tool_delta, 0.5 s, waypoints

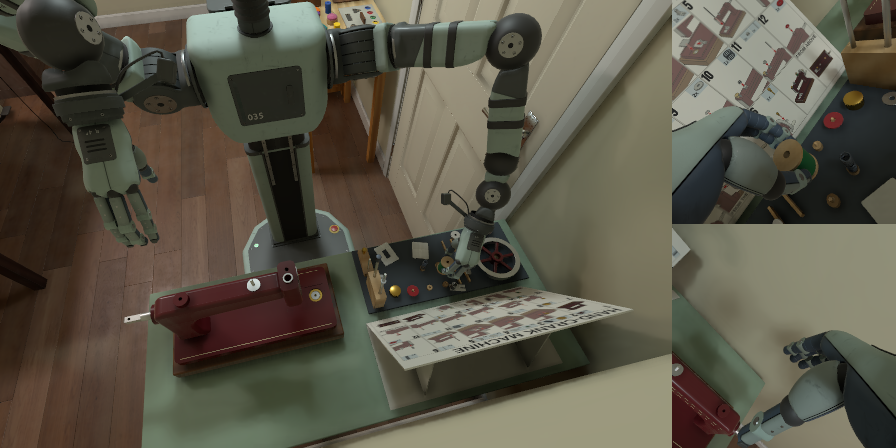R -246 370 262, 0 100 0, 24 0 -97, 81, tips 13 -10 103, 18 89 104, 3 90 105, -11 90 102. L 272 764 363, -26 97 3, 13 0 99, 25, tips 13 -20 105, 20 -57 105, 6 -57 105, -9 -36 47. Base. Camera 849, 0 85 53, 100 0 0

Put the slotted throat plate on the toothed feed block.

R500499500500500500500 L503497537500500500485t501488497i499506498m500506498r500500500 B500500500
